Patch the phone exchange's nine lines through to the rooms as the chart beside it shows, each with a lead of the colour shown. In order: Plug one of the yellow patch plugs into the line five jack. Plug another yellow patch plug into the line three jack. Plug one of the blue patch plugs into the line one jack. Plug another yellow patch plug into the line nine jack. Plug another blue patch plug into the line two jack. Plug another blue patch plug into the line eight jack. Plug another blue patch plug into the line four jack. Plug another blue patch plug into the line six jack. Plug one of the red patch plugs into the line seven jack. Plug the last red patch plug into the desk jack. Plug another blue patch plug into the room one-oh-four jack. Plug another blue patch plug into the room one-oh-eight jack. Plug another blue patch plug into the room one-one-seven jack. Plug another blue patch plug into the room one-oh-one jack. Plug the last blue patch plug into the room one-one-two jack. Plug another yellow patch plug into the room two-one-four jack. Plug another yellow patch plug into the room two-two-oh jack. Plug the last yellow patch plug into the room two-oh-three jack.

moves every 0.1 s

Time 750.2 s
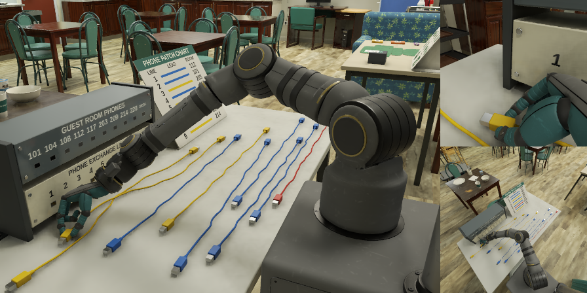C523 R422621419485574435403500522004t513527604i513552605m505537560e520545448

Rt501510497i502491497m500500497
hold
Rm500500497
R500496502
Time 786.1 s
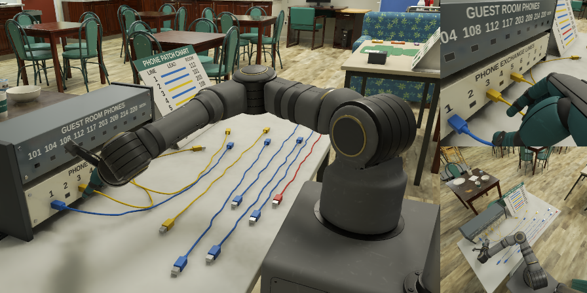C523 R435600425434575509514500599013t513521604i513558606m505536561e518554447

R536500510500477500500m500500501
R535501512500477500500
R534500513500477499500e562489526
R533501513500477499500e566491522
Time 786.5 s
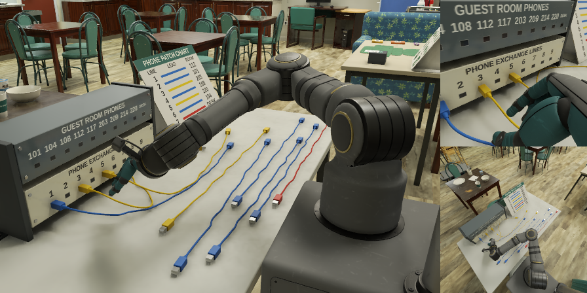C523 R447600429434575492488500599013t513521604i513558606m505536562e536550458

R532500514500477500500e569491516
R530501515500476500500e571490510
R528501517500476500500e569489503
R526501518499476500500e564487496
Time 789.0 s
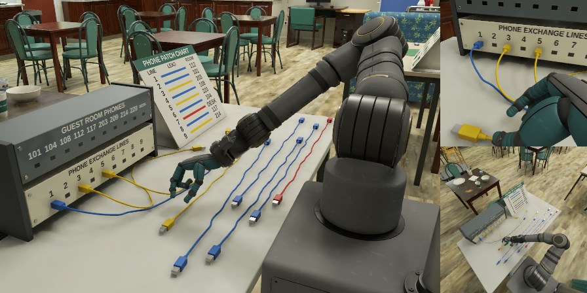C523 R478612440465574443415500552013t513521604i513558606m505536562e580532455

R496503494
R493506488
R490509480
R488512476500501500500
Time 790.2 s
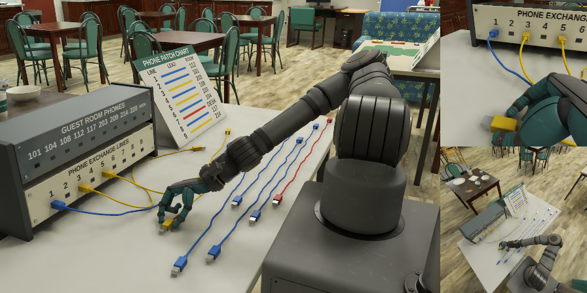C523 R472621429465574443415500553013t513521604i513558606m505536562e578549460

hold
Rt500502500i500496499
Rt500504500i500494500
Rt500504500
Rt500504500i500495500
Rt500504500i501494500
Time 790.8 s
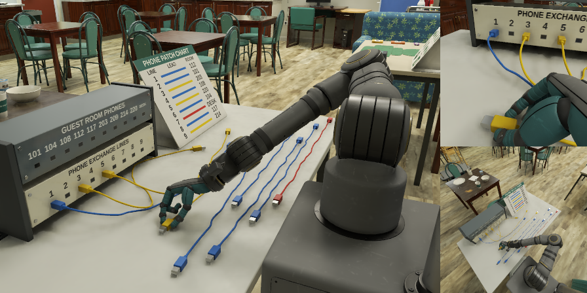C523 R472621429465574443415500553007t513525604i513552606m505536562e578549460

Rt499500500i501496500
Rt500503499i501495498
Rt501508497i501492496m500500498
Rt501510497i501491497m500500497
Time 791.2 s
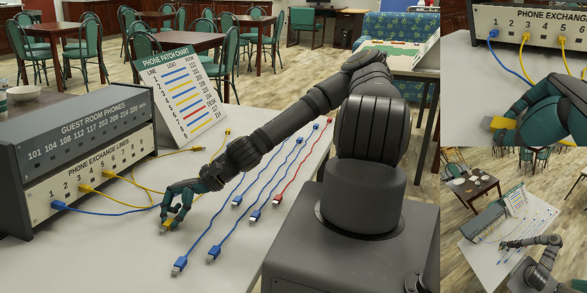C523 R472621429465574443415500553006t513525604i513550605m505537562e578549460

Rt501510497
Rm500500497
hold
Rm500500497
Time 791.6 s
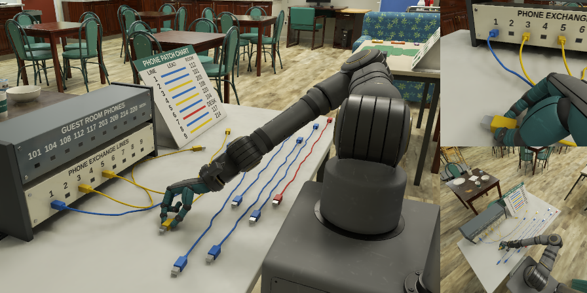C523 R472621429465574443415500553005t513526604i513550606m506537557e578549460

hold
hold
R502493504500501500500m500500498
R503486508500503500500
R504481514500507500500
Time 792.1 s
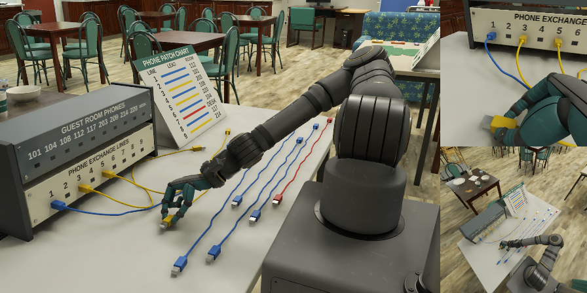C523 R473619430464574444416500554005t513526604i513550606m506537555e578547459

R504479518500512500500m500500498e520494493
R503480525500517500500e521502492
R503481529500521500500e521508492
R501485534500523500500e517511494
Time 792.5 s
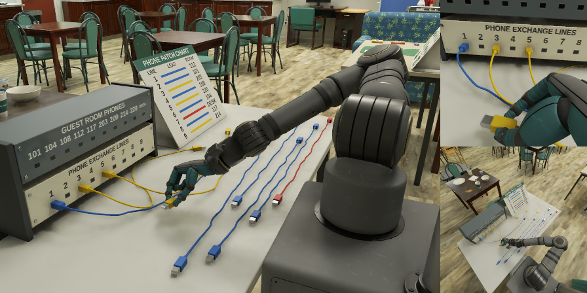C523 R474612439454574452428500569005t513526604i513550606m506537553e585546457

R500488536500523501500
R499491538500524501500
R498493538500524500500
R497494538500524500500
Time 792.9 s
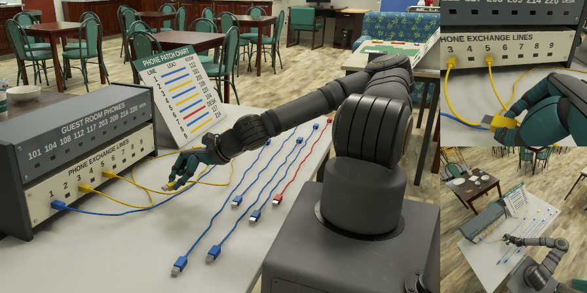C523 R473609451442574466449500586005t513526604i513550606m506537553e588550456

R496495538500524500500
R496495537500524500500e493515505
R496495537500524500500e490516506
R496496537500524500500
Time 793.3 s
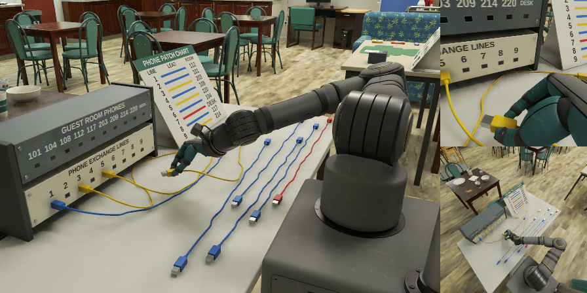C523 R471607464435574482474500597005t513526604i513550606m506537553e586554457

R496497538500523500500
R496495538501523500500
R495495537501524500500
R494496537501524500500
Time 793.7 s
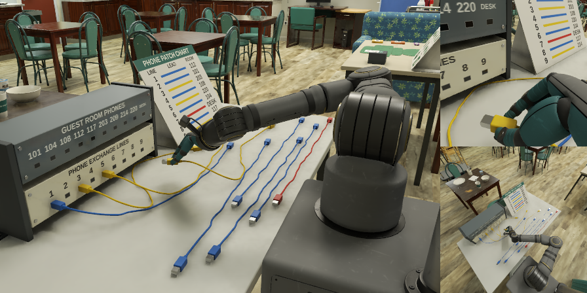C523 R470606477433574500500500600005t513526604i513550606m506537553e581557459

R491498536500524500500e470509508
R488499536500524500500e465511507
R484502534500524499500
R480504531500524499500
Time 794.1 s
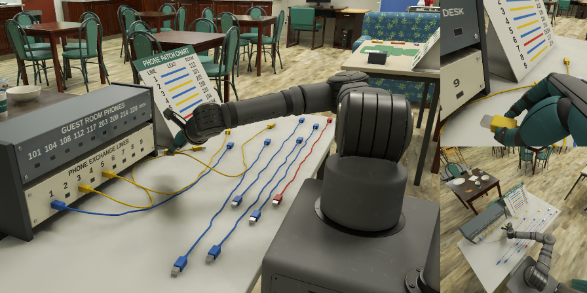C523 R466606490436574518527500596005t513526604i513550606m506537553e570560462

R476507528500523499500
R475508522501521500500
R475509517501518500500
R478509511501513500500
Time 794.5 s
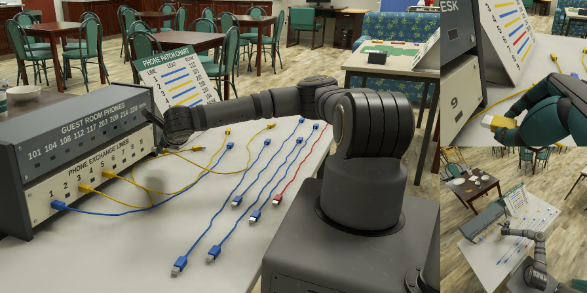C523 R458609498442575532549500587005t513526604i513550606m506537553e554562462

R481508508500508500500
R488505505500504500500e483506497
R493502503e490506498
hold
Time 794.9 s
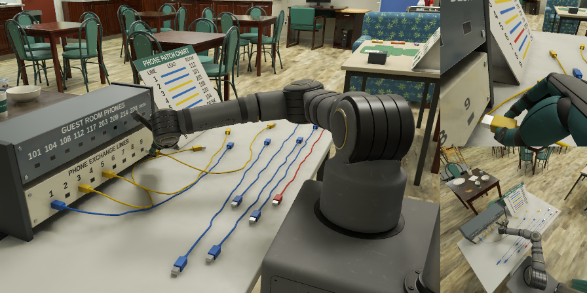C523 R454611499444575535553500585005t513526604i513550606m506537553e546564461

hold
hold
hold
R497500501500500499500
R493500502500499498500
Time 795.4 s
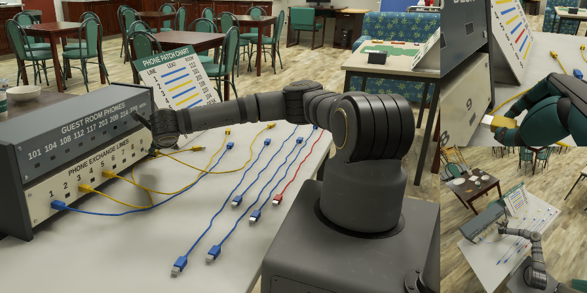C523 R454611499444575535553500585005t513526604i513550606m506537553e545565461

R490500503500499497500
R490499504
R491499504
R492500504500500500500
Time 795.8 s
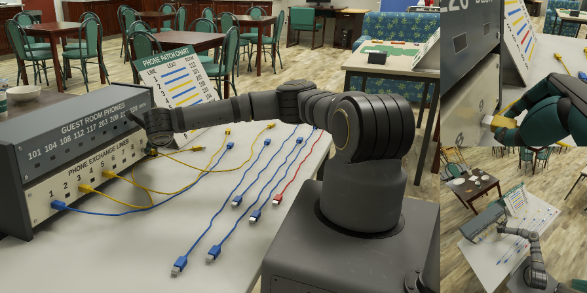C523 R451611501446576535552499585005t513526604i513550606m506537553e542564460

R494500502
hold
hold
hold
R497500501t503515495i503483493m500501500
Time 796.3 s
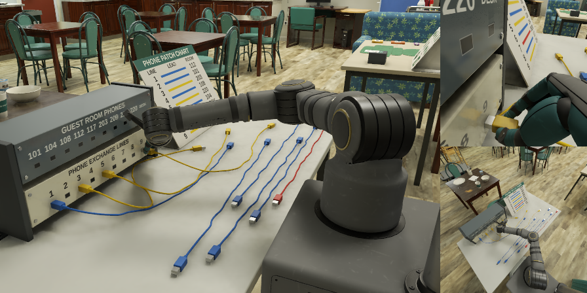C523 R450611501445576535553499585004t512527604i513550606m506537553e541564459

R496500501t505525489i506474486m500501501
Rt505529487i506470483m500501500
R496500501
Rt505529486
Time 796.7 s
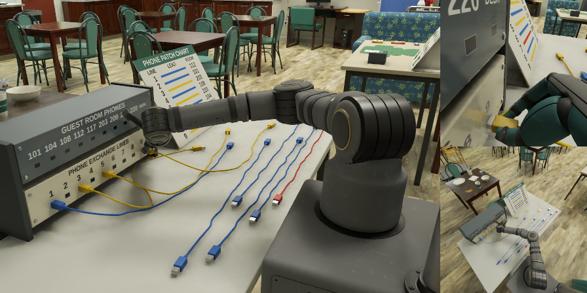C523 R449611501445576535553499585004t512527604i514549605m506538553e540564459

hold
hold
R497500501
R495500501
R494501501
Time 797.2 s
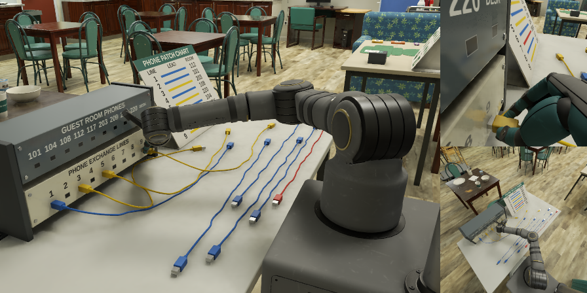C523 R449611501446576535553499585004t512528604i514549605m506538553e540564459

R493501501
R493501501
R493501501
R493501501t507528487m500500499
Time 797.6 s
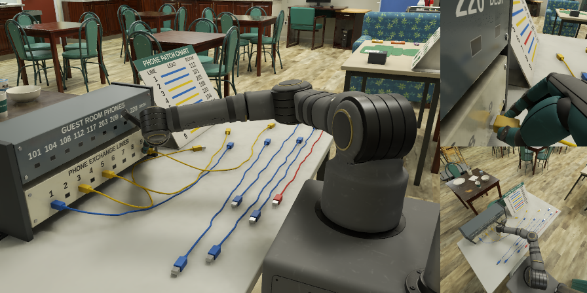C523 R449610501446576535553499585003t511528603i513550605m506538553e539564459

R492501502
hold
R491501501
R491501501t509527487
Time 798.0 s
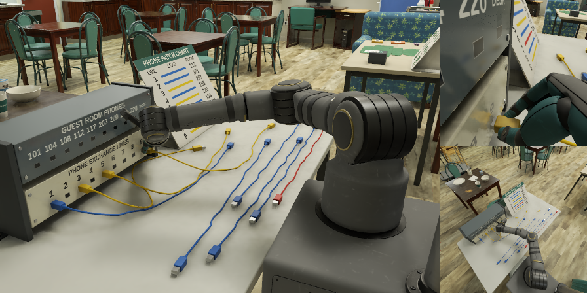C523 R448610502446576535553499585003t510528603i513550605m506538552e538564459

hold
R494501501
hold
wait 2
R498499502t505515495i503484494
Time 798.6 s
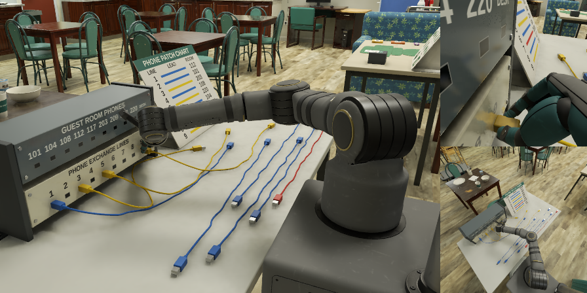C523 R447611502446576535553499585003t511528603i513550605m506538552e537564458

R502498502t500501500i500499500
R503496503t500499500i500501500
R503493502t500499500i499501500
R506486500t501499499i500502499
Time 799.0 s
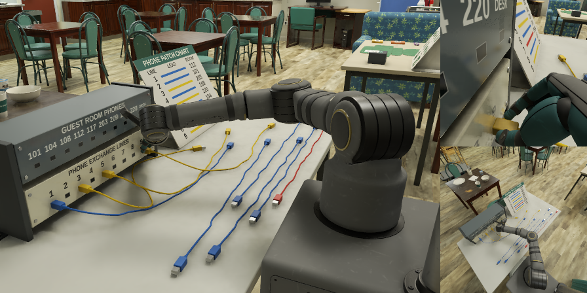C523 R448609502445576535552499585008t510524604i513552606m506538552e539563459

R511478497t501499499i499503499
R522475491t502496500i500506500m500499504e524492507
R532475485t501496501
R541478481i500503500m500498506
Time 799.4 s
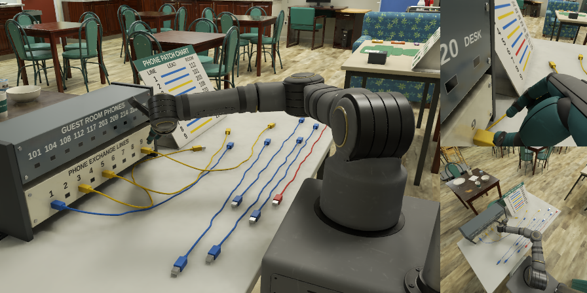C523 R455601499445576535552499585013t512521604i513557605m506537556e545560461

R545481480m500499506
R543485481
R538488483m499501503
R529491487t501500500e527496501
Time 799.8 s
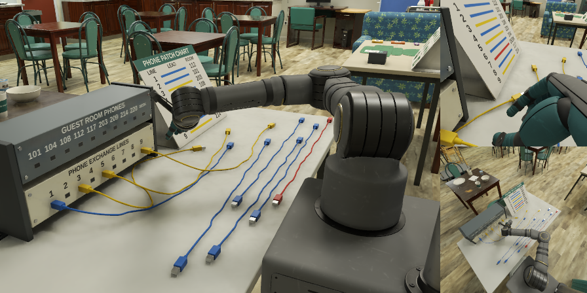C523 R469596493445576535552499585014t512521604i513558605m505536561e559557463

R521494490e520499500
R512496494m500500501
hold
hold
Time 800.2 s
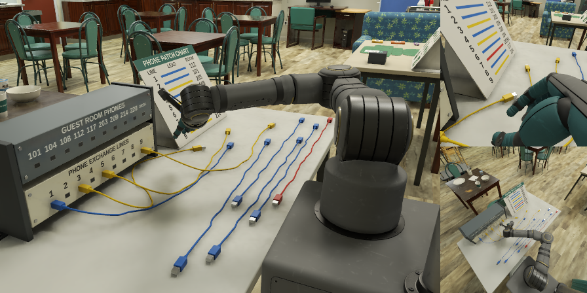C523 R473595491445576535552499585014t513521604i513558605m505536562e564557463

hold
hold
B496500500
B483500500
B467501501
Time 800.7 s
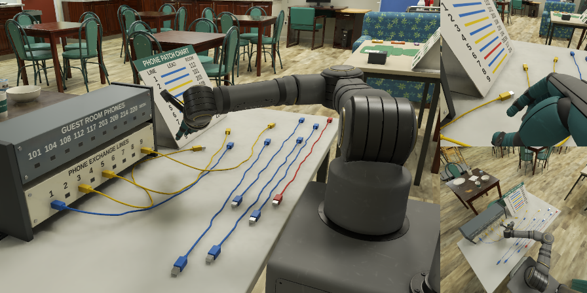C523 R477596490446576535552499585014t513521604i513558605m505536562e567557462

B457501501
B457501501
B466500501
B482501500
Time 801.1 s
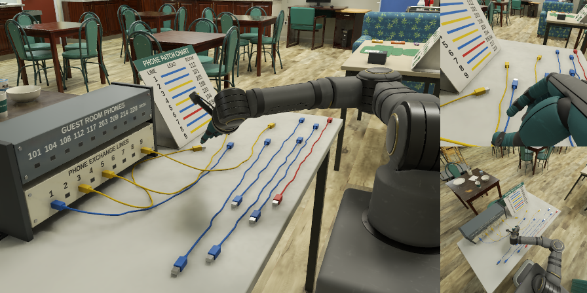C523 R492595482445576535552499585014t513521604i513558605m505536562e582557455

B496507500
B502519500
B503534500
B502547500
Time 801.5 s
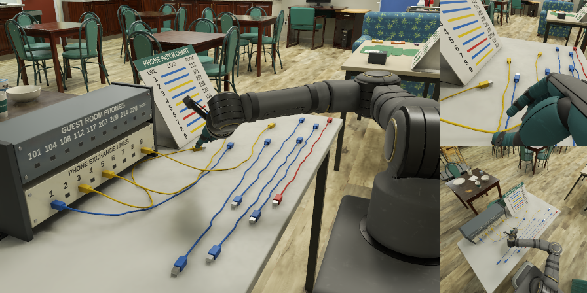C523 R488595474445576535552499585014t513521604i513558605m505536562e579557447

B502555500
B503556500
B503551500
B503541500
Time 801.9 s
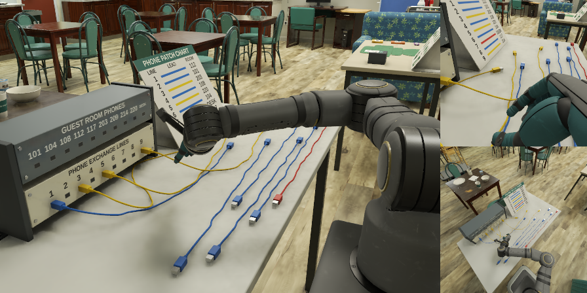C523 R477595453445576535552498585014t513521604i513558605m505536562e569557427

B502528500
B501513500
hold
hold
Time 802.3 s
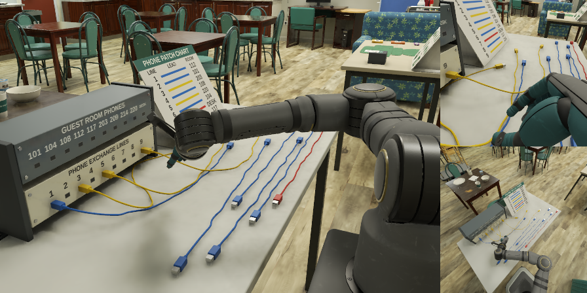C523 R475595449445576535552499585014t513521604i513558605m505536562e566557420

hold
hold
hold
hold
R501500498500497500500
